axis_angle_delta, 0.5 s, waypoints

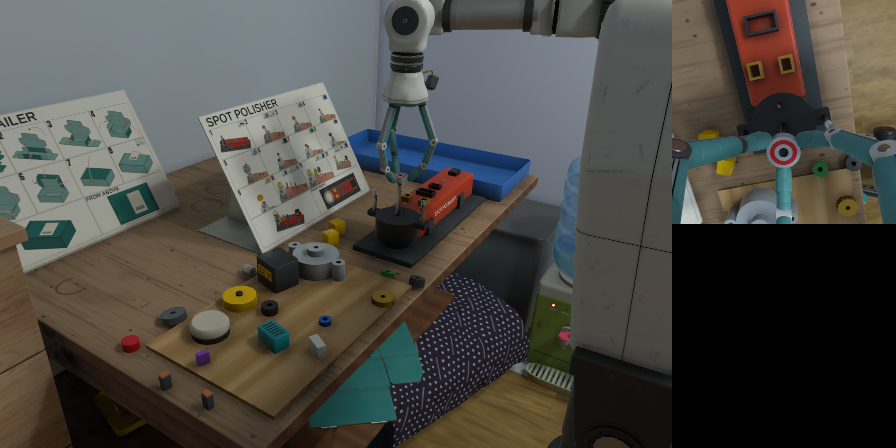R 494 -434 911, 0 0 -100, -77 64 0, 27, tips 0 -20 199, 17 9 199, -18 10 199. Base. Camera -3 468 1297, 53 -73 -44, -81 -59 0

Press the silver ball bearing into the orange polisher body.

position: 0.0 -0.1 -4.2; gripper: 1.1; thumb: 0.0 0.8 -0.2; index: -0.9 -0.6 -0.3; middle: 1.0 -0.6 -0.3
base: 0.0 0.0 0.0
